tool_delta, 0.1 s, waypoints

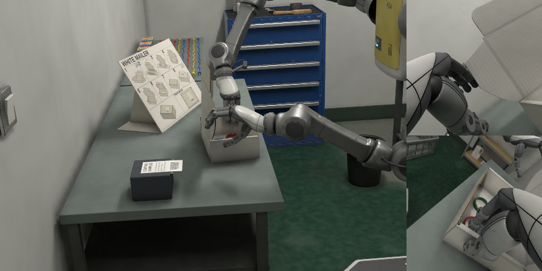R 69 638 1849, 1 100 0, 15 0 -99, 10, tips 16 36 135, 25 60 136, 7 63 135, -11 63 131. L 12 571 1530, -76 62 22, 59 79 -17, 59, tips 12 -13 134, 24 -88 135, 6 -89 135, -11 -89 131. Base. Camera 1580, -2 35 94, 100 6 0

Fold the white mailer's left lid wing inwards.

R501501501500499501495t500499500i500497499m500492500r500492500 L529521478500501501501t500501500i500500500r500500500 B500499501
